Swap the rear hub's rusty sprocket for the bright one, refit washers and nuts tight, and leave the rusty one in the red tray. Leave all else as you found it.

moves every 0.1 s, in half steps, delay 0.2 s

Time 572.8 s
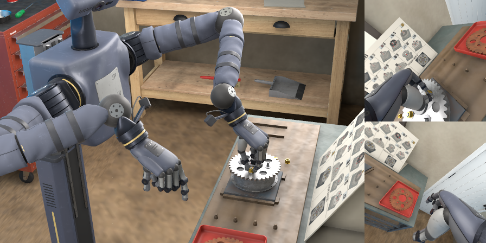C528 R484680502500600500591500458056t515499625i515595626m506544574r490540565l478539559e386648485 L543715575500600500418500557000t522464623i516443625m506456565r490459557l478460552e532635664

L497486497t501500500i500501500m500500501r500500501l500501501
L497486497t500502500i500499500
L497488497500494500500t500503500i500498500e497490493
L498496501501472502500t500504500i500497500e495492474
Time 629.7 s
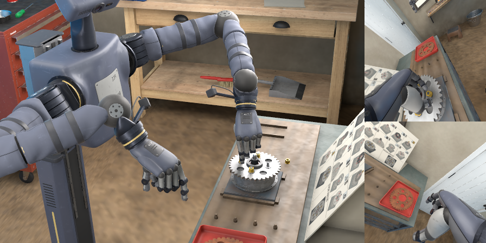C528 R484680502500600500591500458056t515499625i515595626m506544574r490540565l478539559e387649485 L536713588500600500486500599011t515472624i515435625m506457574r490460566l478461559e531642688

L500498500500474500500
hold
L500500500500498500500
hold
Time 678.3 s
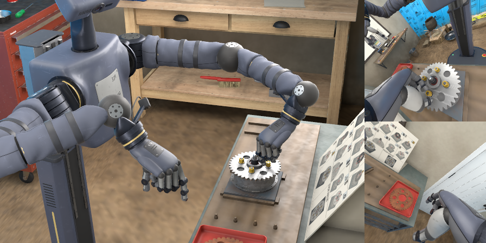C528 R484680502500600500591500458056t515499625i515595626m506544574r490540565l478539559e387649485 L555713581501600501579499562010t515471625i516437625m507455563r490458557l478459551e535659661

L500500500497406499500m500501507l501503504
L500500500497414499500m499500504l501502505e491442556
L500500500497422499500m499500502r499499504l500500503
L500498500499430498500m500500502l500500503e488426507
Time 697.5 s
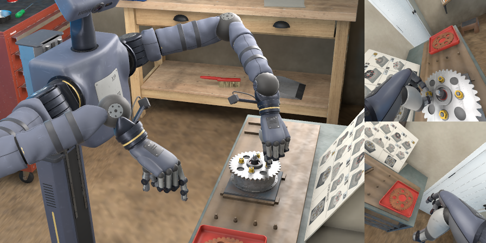C528 R484680502500600500591499458056t515499625i515595626m506544574r490540565l478539559e387649485 L555713581501600501501499600001t516465624i516442625m506456572r490460564l479461557e534648678

L500502500501594502500t500488496m500500497l501500498
L500502500500604500500m500500497r500500497l500500498e503532405
L500502500500608500500m500500497r500500497l500500498
L502502499500608500500
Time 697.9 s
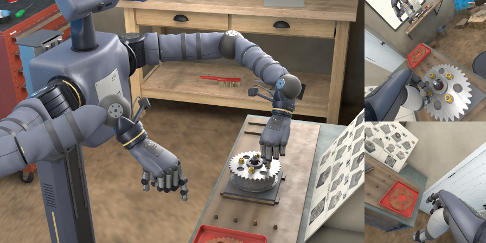C528 R484680502500600500591499458056t515499625i515595626m506544574r490540565l478539559e387650485 L555713581500600500571500570000t515464624i516442625m506456568r490460560l479461554e535658665

L502502499502608499500m500500497r500499497l500499498e469502359
L500500500502598499500
L500500500502580499500m500500497
L500500500504554498500
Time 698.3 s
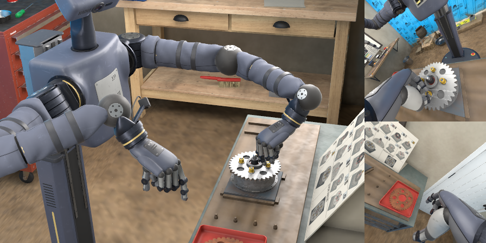C528 R484680502500600500591500458056t515499625i515595626m506544574r490540565l478539559e387649485 L555713581499600499600501503001t515464624i516442625m506456565r490459557l479460552e530660638

L500500500504526498500m500499498r500499499l500499499
hold
hold
Lr499499499
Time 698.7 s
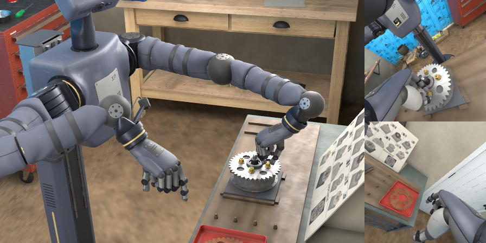C528 R484680502500600500591500458056t515499625i515595626m506544574r490540565l478539559e387649485 L555713581499600500599501486001t515465624i516442625m506455563r490458557l478459551e525660627

L500498500t500494498i501507498r500499500
L500496500t501500500i500501500r500501500
L500496500499486498500t500502500i500499500r500501500
L500496500499462498500t500503500i500497500
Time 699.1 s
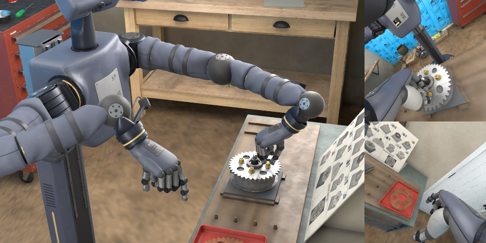C528 R484680502500600500591500458056t515499625i515595626m506544574r490540565l478539559e387649485 L555713580500600500599500487003t516466624i516441625m506455563r490458556l478459551e525660627

L503498501500438500500e534496581
L503500503500416500500i500497500m500500501r500500501l500500501
L501500502500402500500t500502500i500498500m500499504r500501504e537494628
L499500503498398501500i499498500l501503503
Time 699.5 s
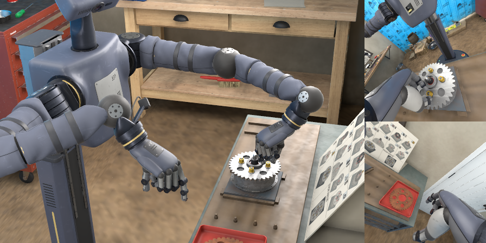C528 R484680502500600500591500458056t515499625i515595626m506544574r490540565l478539559e387649485 L555713580501600501596499528006t515468624i516438625m506455563r490459556l478459551e532659644

L498498501498396501500m500499503r500501503l501502503
L500496500497396499500m500502504r500500502l500501502e505478609
L500500500497402499500t500501501m500501503r500500502l500500502
L500498500497408499500r500500502l500499504e493452566
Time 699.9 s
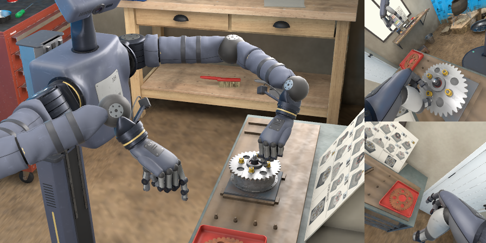C528 R484680502500600500591500458056t515499625i515595626m506544574r490540565l478539559e387650485 L555713581500600502542498591009t515469624i515436625m507455568r490460561l478461554e535656669

L498500501497416499500m500501504r500500502e490432539
L500498500497426499500r500500502
L500500500498434501500m500501504r500500502l500500501e486424497
L499500498498450501500r500500502
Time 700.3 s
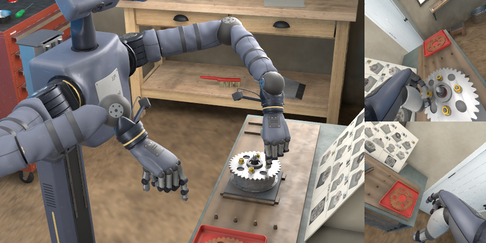C528 R484680502500600500591500458056t515499625i515595626m506544574r490540565l478539559e387650485 L555713581500600501483499599009t515470625i515436625m507457572r490460564l478460558e533644678

L500498500500468500500r500500502
L500500500500484500500l501501501
L500500500
hold
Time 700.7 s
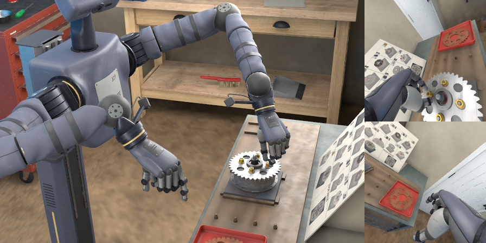C528 R484680502500600500591500458056t515499625i515595626m506544574r490540565l478539559e387650485 L555713580500600500463500593009t515470625i515436625m507457574r490460566l479461559e531634676

hold
L500502500t500495500i500504500
L498506501t500494500i501505500
Lt500494500i501505500
L500502500500506500500t500494500i501505500
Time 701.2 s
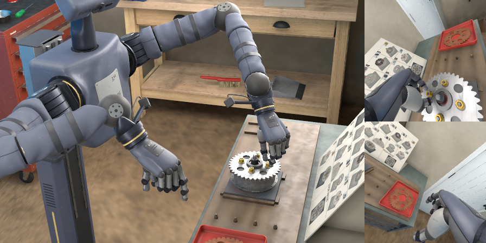C528 R484680502500600500591500458056t515499625i515595626m506544574r490540565l478539559e387650485 L555713581500600500463500593006t515468625i515438625m507457574r490460566l479461559e531635676

L500500500500526500500t500496499i500503499e509540516
L500500500500548500500t501491497i501508497m500500498r500499498l500500499
L503502501500564500500t501485494i502513495m500500497r500500497l500500497e513578510
L503502501500574500500t501485494i502514495m500500497l501500497
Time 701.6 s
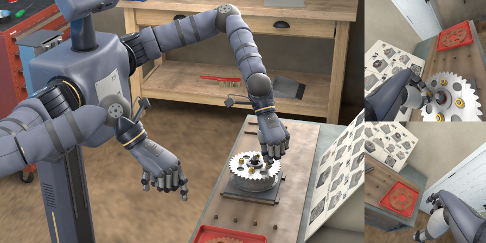C528 R484680502501600500591499458056t515499625i515595626m506544574r490540565l478539559e387649485 L555713581500600500481500598002t515465625i516441626m507457574r490460565l479461559e533642678

L500500500500580500500t501484494i502514495m500500497r500500497
L500500500500590500500t501486495m500500497r500500497l501499498
L502500499500602500500m500500497l500500498e505536415
L502500499500608500500m500500497r500500497l500500498
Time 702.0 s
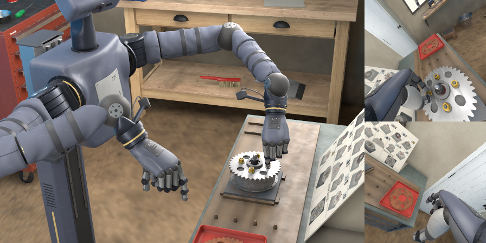C528 R484680502500600500591499458056t515499625i515595626m506544574r490540565l478539559e387650485 L555713581500600500531499595000t515464624i516441625m507456570r490460562l479461556e535656673

L499500498502608499500m500500497l500500498
L499500498502608499500e475504363
L500500500502604499500m500500497r500499498l500499498
L500500500502588499500
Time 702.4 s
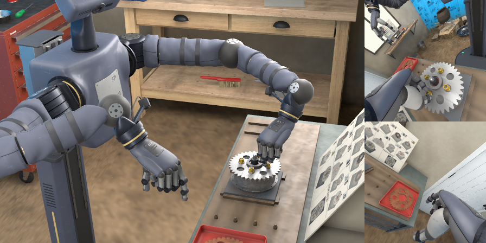C528 R484680502500600500591499458056t515499625i515595626m506544574r490540565l478539559e387649485 L555713581500600499590500544000t516464624i516441625m507456567r490460559l479460554e533660648

L499498498504566498500
L498498501504536498500t500486495m500499498r499499499l500499499
hold
hold
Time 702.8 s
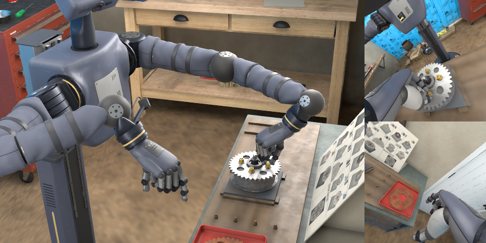C528 R484681502500600500591500458056t515499625i515595626m506544574r490540565l478539559e387649485 L555713580499600499599501488001t517465624i516442625m507456564r491459558l479460552e526660628

L501496502t499489497i501509497r500499499
L500494500503496497500t500497499i500503499r501500500
L500494500503476497500t501501500i500499500m500500501
L502496499501452497500t501502500i500498500r500501501
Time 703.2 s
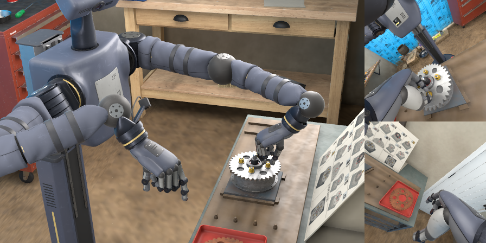C528 R484680502500600500591500458056t515499625i515595626m506544574r490540565l478539559e387649485 L555713581499600500599501486002t515465624i516442625m507455563r490458557l478459551e526660629

L503500503500426500500t500504500i499496500e538496599
L502500504498406501500t500504500i499496500
L502500504500398500500e532494632
L501498502500398500500m500501500l500501501
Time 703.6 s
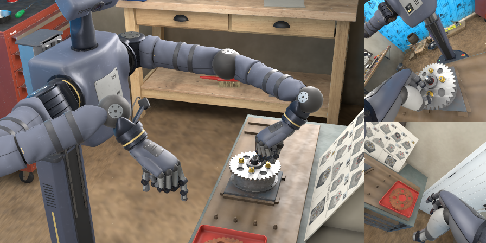C528 R484680502500600500591500458056t515499625i515595626m506544574r490540565l478539559e386649485 L555713580500600501596499528006t516468624i516440625m507455564r490459557l478459551e533659648

L498498501497398499500t500501500i500499500m500500502r500500502
L499498498497398499500l500501502e500470602
L498500501497404499500i500499500m499500504r500502503
L500498500497412499500m499500504r500502503l501501505e491440551
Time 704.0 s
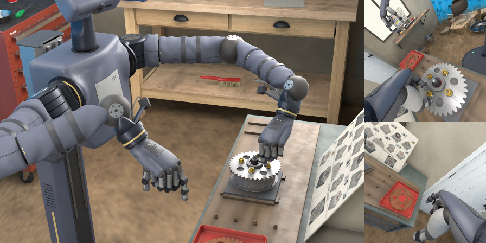C528 R484680502500600500591500458056t515499625i515595626m506544574r490540565l478539559e387650485 L555713581500600501550499587009t516470624i515437625m507456565r490459558l478460552e535656672

L500500500497420499500t499500500i500499500m499499504r500502503
L500500500497428499500m500499504r500499504l500500503e488426507
L500500500498442501500m500500502r500499504l500500502
L500498500500460500500m500500502l500500502
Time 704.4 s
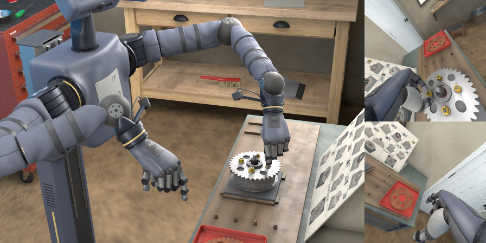C528 R484680502500600500591500458056t515499625i515595626m506544574r490540565l478539559e387650485 L555713581500600500488500599010t516471624i515436625m506455569r490461562l479461557e533642678

L500500500500478500500m500500502
L500500500500490500500r500499501
Lm500500502
hold
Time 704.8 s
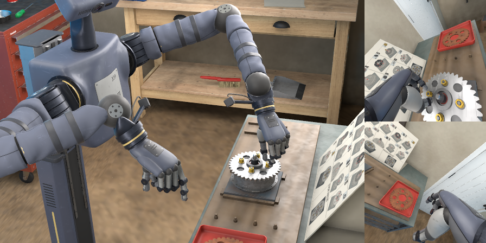C528 R484680502500600500591500458056t515499625i515595626m506544574r490540565l478539559e387649485 L555713581500600500463500593010t515471624i515436625m506455572r490460566l479461559e532636677

Lm500501501
L500502500t500495500i500504500m500501501
L500506500m500501501
L500506500500502500500t500495500
Lt500495500i500504500
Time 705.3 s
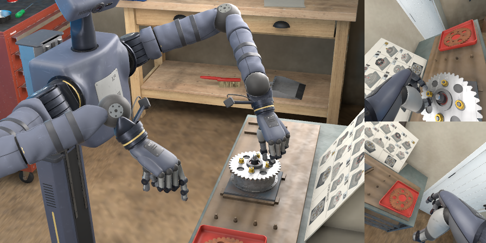C528 R484680502500600500591500458056t515499625i515595626m506544574r490540565l478539559e387649485 L555713581500600500463500593007t515468624i516437625m506456574r490460566l479461559e532636677

L500500500500514500500t500501500i500504500
L500500500500538500500i501504500e509548516
L500500500500558500500t500494498i501504498r500500499e513574514
L501502502500568500500t501487496i502508497m500500497r500500497l500500498
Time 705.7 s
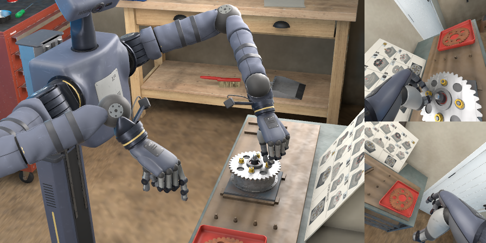C528 R483680502501600500591499458056t515499625i515595626m506544574r490540565l478539559e387649485 L555713580500600500476500597004t515467625i516441626m506457574r490460566l479461559e533641678

L501500502500574500500t501482494i502513495l501500497
L500500500500586500500t501485495m500500497r500500497
L500500500500598500500m500500497r500500497l501499498
L501500497500606500500t501487496i502514495m500500497l500500498e502526402
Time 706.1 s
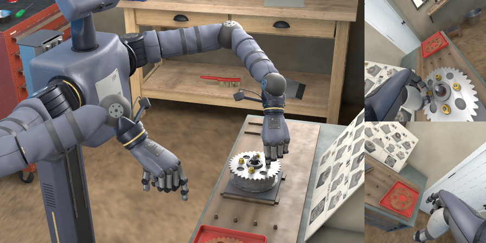C528 R484680502500600500591500458056t515499625i515595626m506544574r490540565l478539559e387650485 L555713581500600501523499597000t515464624i516440625m506456572r490460563l479461557e535655674

L501500497500608500500m500500497r500500497l500500498
L499500498502608499500
L499500498502608499500m500500497r499500497l500499498
L499500498502598499500e456494366
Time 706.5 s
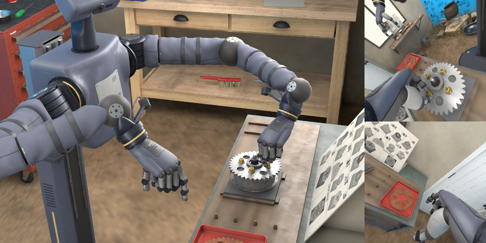C528 R484680502500600500591500458056t515499625i515595626m506544574r490540565l478539559e387650485 L555713581500600499585501553000t515464624i516441625m506456568r491460560l479460555e534660651

L499500498502578499500
L500498500503550497500m500500497r500499498l500499498
L498498501503522497500
hold
